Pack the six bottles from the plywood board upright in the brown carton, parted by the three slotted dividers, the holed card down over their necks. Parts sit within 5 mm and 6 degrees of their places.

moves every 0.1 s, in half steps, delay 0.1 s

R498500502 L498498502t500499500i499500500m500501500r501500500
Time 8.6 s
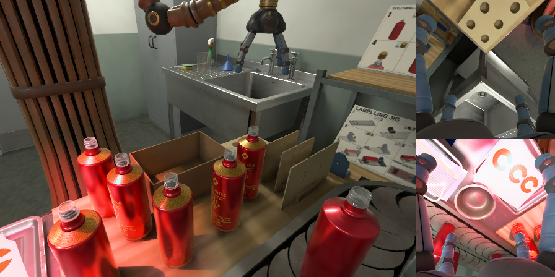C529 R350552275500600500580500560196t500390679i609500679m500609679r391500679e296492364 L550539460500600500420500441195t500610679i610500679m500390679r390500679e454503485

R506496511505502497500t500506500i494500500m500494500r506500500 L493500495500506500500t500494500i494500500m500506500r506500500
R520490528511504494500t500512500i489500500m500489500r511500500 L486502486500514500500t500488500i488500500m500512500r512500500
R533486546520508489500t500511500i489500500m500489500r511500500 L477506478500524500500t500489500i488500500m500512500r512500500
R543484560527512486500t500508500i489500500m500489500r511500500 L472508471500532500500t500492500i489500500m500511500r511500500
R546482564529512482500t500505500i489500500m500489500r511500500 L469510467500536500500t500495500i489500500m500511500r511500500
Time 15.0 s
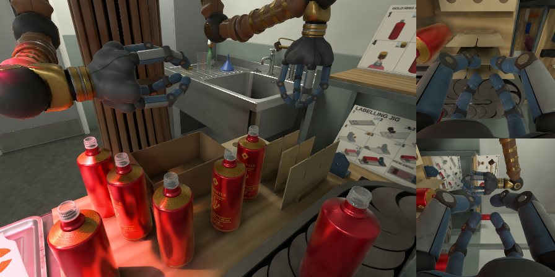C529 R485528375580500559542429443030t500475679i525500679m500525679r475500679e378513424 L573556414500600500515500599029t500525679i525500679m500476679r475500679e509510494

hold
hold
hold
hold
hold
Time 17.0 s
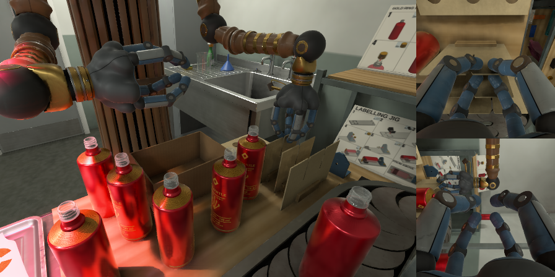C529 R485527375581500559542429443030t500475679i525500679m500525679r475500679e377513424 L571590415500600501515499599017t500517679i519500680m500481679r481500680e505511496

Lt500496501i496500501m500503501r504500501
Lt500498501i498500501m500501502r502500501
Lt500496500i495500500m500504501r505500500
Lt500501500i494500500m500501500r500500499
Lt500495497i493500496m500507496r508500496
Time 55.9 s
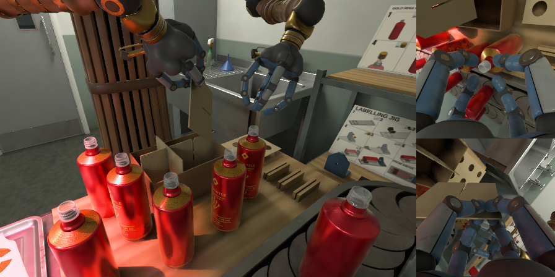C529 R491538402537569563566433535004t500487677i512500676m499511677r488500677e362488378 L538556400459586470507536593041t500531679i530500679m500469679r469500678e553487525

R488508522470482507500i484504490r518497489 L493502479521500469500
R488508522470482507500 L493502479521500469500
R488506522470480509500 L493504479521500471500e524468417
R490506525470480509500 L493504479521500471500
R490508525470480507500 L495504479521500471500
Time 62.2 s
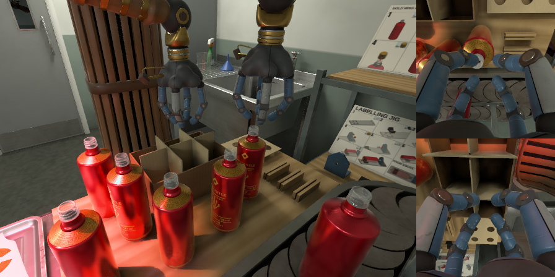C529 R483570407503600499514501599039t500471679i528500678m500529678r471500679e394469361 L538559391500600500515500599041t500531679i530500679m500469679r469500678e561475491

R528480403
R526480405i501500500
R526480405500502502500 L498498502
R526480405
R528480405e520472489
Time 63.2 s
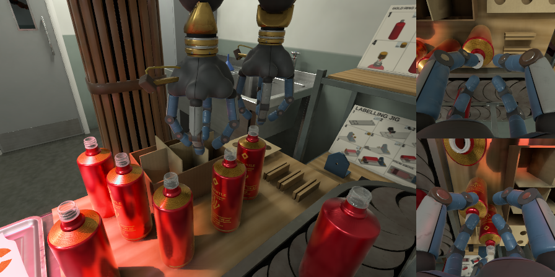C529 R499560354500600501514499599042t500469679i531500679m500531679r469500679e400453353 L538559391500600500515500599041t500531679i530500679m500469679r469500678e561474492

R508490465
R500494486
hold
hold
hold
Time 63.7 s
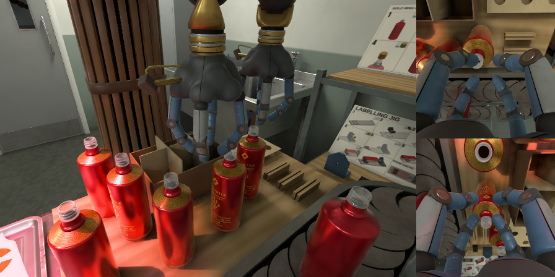C529 R501559347500600500515500599042t500469679i531500679m500531679r469500679e402452353 L538559391500600500515500599041t500531679i530500679m500469679r469500678e561474492

R498500502 L484500489
L471504481
L476520486
L487536494
L494540501e490508488
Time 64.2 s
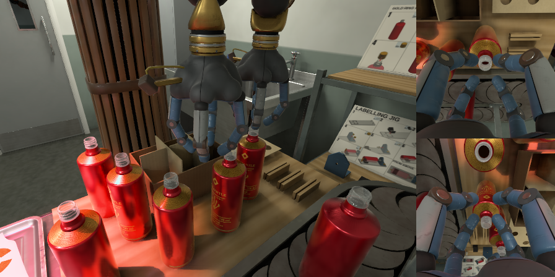C529 R501559347500600500515500599042t500469679i531500679m500531679r469500679e402452353 L534564388500600500515500599041t500531679i530500679m500469679r469500678e558477488

L496538501t500497500i497500500m500503500r502500500
L498532502t500492500i492500500m500509500r508500500
L498528502t500488500i488500500m500512500r511500500
L498514502t500490500i489500500m500511500r512500500
Lt500495500i494500500r505500500
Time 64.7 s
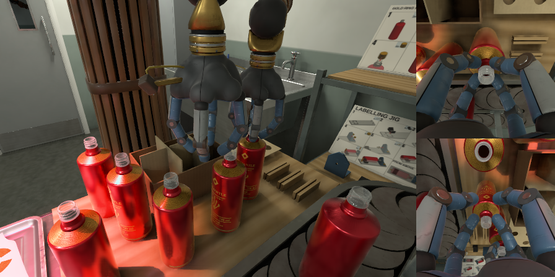C529 R501559347500600500515500599042t500469679i531500679m500531679r469500679e402452353 L534572388500600500515500599024t500521679i522500679m500478680r477500679e556479487

Lt500495497i493500496m500509495r507500496
Lt500485490i479500486m500523485r521500486
Lt500476484i467500476m500535475r534500476
Lt500473482i463500473m500538471r537500473
Lt500479487i471500481m500531479r530500481
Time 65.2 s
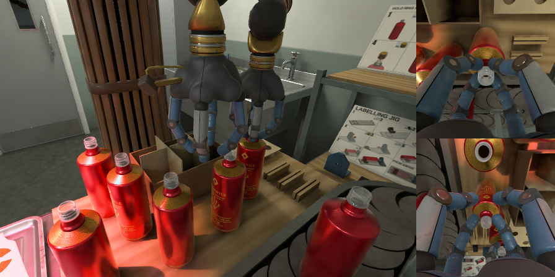C529 R501559347500600500515500599042t500469679i531500679m500531679r469500679e402452353 L534572388500600500515500599019t500519678i519500678m500480679r479500678e556479487

Lt500482489i475500484m500528482r526500484
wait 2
L498472502
L498444502
L498416500t500479487i471499481m500531479r530500481e523470494
L496396501t500476485i467499478m500534476r533500478e528464492
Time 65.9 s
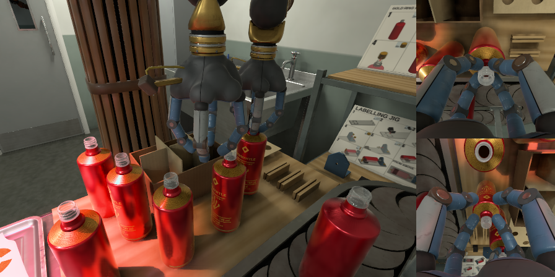C529 R501559347500600500515500599042t500469679i531500679m500531679r469500679e402452353 L534565388500600500515500599020t500520678i519501678m500480679r479500678e558478488

L491388507t500474483i464499474m500538472r536500474e527464494
L484392512e525466494
L474396520e521470495
L463402530e516478499
L449416542e512486504
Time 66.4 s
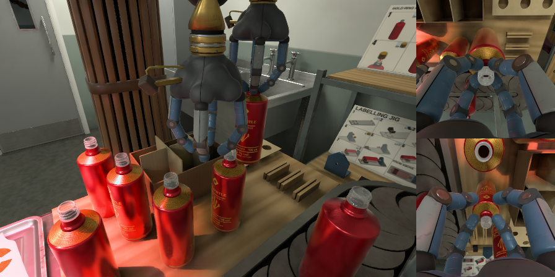C529 R501559347500600500515500599042t500469679i531500679m500531679r469500679e402452353 L530537391500600499515501599019t500519678i519500678m500481679r479500678e565469490

L437432552e505496507
L425454561e511486506
L418472566e516478503
L418484568e518472499
L418494570e515476494
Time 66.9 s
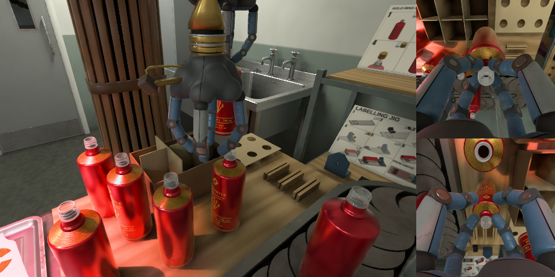C529 R501559347500600500515500599042t500469679i531500679m500531679r469500679e402452353 L512523407501600499515501599019t500519678i519500678m500481679r479500678e569466493

L418502570e500498498
L420506566e488520502
L437514551e486522502
L458518532
L479512515
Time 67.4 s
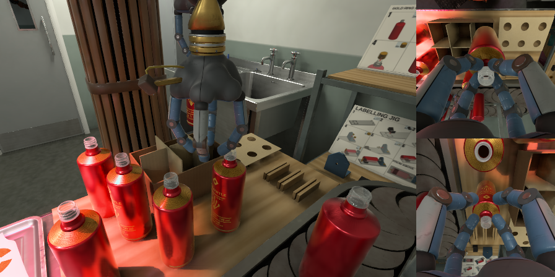C529 R501559347500600500515500599042t500469679i531500679m500531679r469500679e402452353 L493527424500600500515500599019t500519678i519500678m500481679r479500678e568467494

hold
hold
hold
L495516505
L493534505
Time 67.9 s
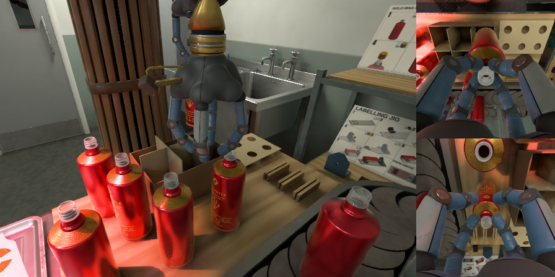C529 R501559347500600500515500599042t500469679i531500679m500531679r469500679e402452353 L492528424500600500515500599019t500519678i519500678m500481679r479500678e567468494

L492538489
L492534472
L494528475
L496522489
L496518499
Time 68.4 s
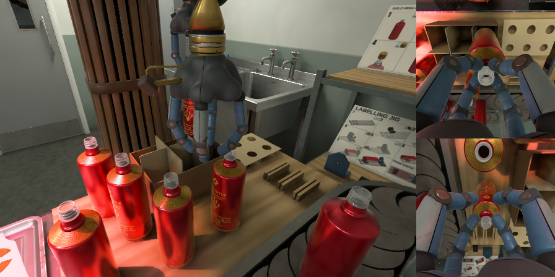C529 R501559347500600500515500599042t500469679i531500679m500531679r469500679e402452353 L491539420500600501515499599019t500519678i519500678m500481679r479500678e565471493

L495518503
L497526506
L497534506
L497544504
L497556504e493510505
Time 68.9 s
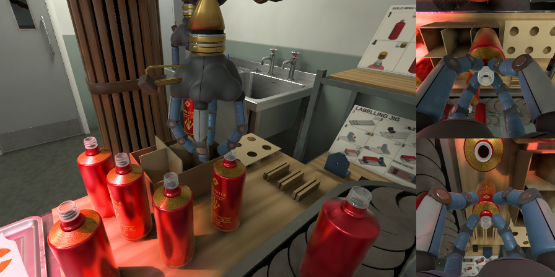C529 R501559347500600500515500599042t500469679i531500679m500531679r469500679e402452353 L491547421500600500515500599019t500519678i519500678m500481679r479500678e563473495

L497566504i465500475m499538472e491514505
L498572502e487518506
L497564504e485518504
L497552504e488514502
L498536502e490510500
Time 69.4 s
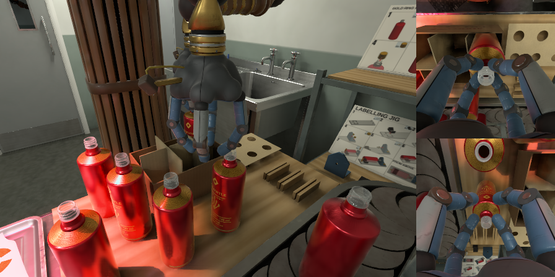C529 R501559347500600500515500599042t500469679i531500679m500531679r469500679e402452353 L491566421500600500515500599019t500519678i519501678m500481679r479500678e560478497

L496524501498500500500t500480487i473500482m499530480r528500482e492506499
L496510501t500493496i490500495m500511494r510500495
Lt500501500i501500500m500499500r499500500
Lt500501500i501500500m500499500
Lt500501500i501500500m500499500r499500500
L498500502t500502499i502500499m500499499r499500499
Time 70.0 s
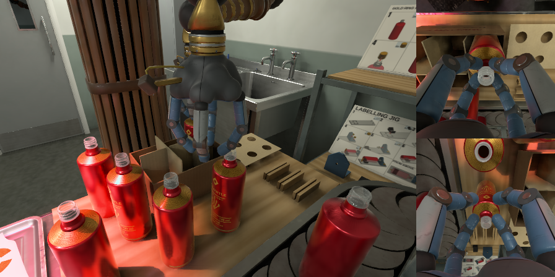C529 R501559347500600500515500599042t500469679i531500679m500531679r469500679e402452353 L491571421500600500515500599024t500522679i521500679m500478679r476500679e558480497

Lt500506499i506500499m500494499r495500499
Lt500509500i509500500m500490499r491500500
Lt500506501
Lt500503501m500496501r497500501
hold
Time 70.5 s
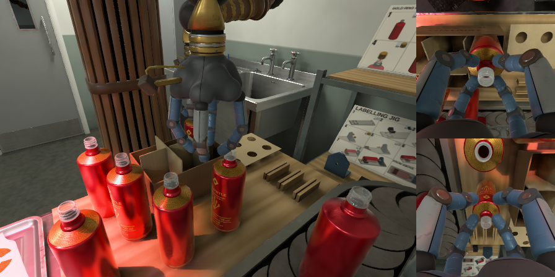C529 R501559347500600500515500599042t500469679i531500679m500531679r469500679e402452353 L491571421500600500515500599041t500530678i529500678m500469678r468500678e558480497

hold
L498474500
L498446500
L498422502
L503410507500496498500
L528426517500486498500
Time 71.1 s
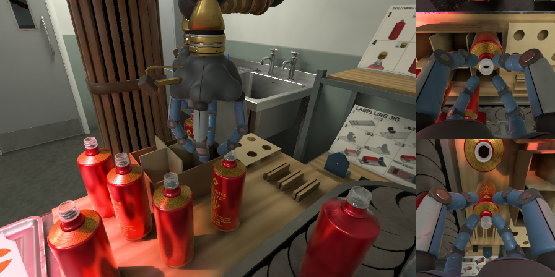C529 R501559347500600500515500599042t500469679i531500679m500531679r469500679e402452353 L491561421500600499515501599042t500530679i530500679m500469679r469500679e561477497

L550458528502478500500
L565508535502472500500
L567550537500470500500e506500572
L565570535500470500500
L564572533500470500500
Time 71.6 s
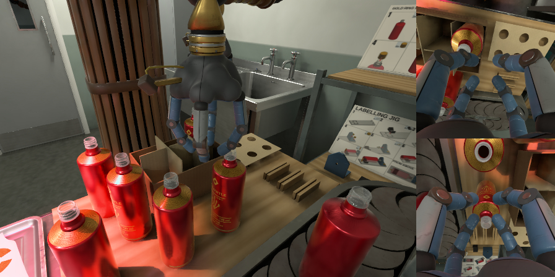C529 R501559347500600500515500599042t500469679i531500679m500531679r469500679e402452353 L507558429500600499492501600042t500530679i530500679m500469679r469500679e565475516

L561572534500470500500
L561570534500472498500
L561572534500472498500
R494498497 L561572534500472500500
R478494484e493492493 L561572534500472500500
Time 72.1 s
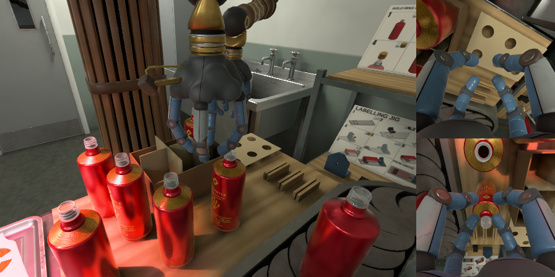C529 R501559347500600500515500599042t500469679i531500679m500531679r469500679e402452353 L523577437501600500467500594042t500530679i530500679m500469679r469500679e562478529

R458488469 L561572534498472500500
R437486451 L558574532498474498500
R426490441 L550572528500476498500
R439502452502500502500e465494492 L533560520500484498500
R460514469e488502500 L518544511498492498500
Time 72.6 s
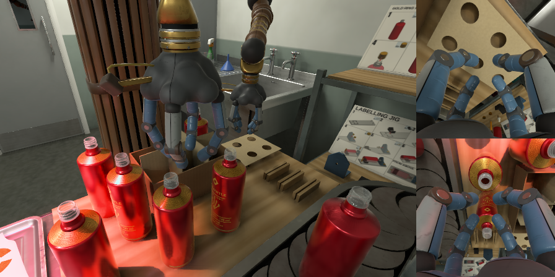C529 R489557338501600499515500599042t500469679i531500679m500531679r469500679e390450350 L540598446500600500444500583042t500530679i530500679m500469679r469500679e555483538

R482512487e500504502 L507524505498496500500
R494504499
L500498502
hold
R496502501
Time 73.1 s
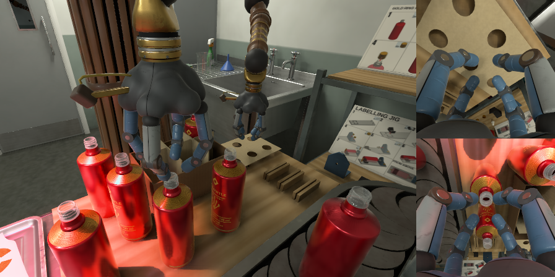C529 R484559334499600500515500599042t500469679i531500679m500531679r469500679e388449349 L543604447500600500441500580042t500530679i530500679m500469679r469500679e553485539

R496516501
R496532501498500498500
R496540501
R498540502t500502500i498500500m500498500r503500500
R498536502t500508500i492500500m500492500r509500500
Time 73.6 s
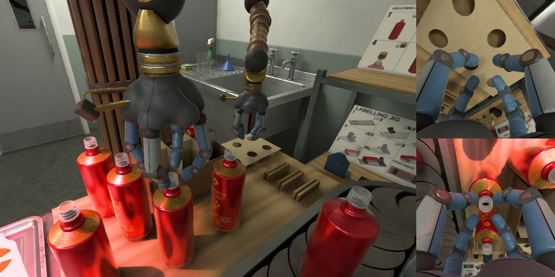C529 R484565334500600500515500599042t500469679i531500679m500531679r469500679e389453351 L543604447500600500441500581042t500530679i530500679m500469679r469500679e553485539

R496530501t500511500i488500500m500489500r512500500
R496518501t500511500i488500500m500488500r511500500
Rt500506497i490500495m500490495r511500495
Rt500514491i479500486m500479486r523500485
Rt500523484i466500475m500466475r535500474
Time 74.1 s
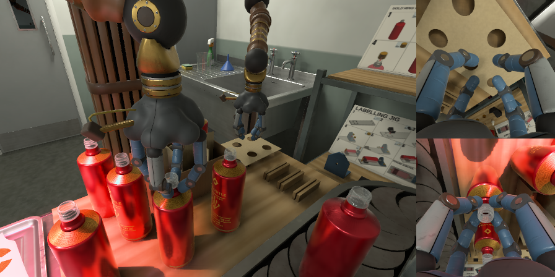C529 R484572334500600500515500599022t500479679i521500680m500521680r479500680e390457353 L543604447500600500441500581042t500530679i530500679m500469679r469500679e553485539

Rt500525483i464500474m500465475r536500473
Rt500524484i465499475r535501474
hold
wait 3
R498494500
hold
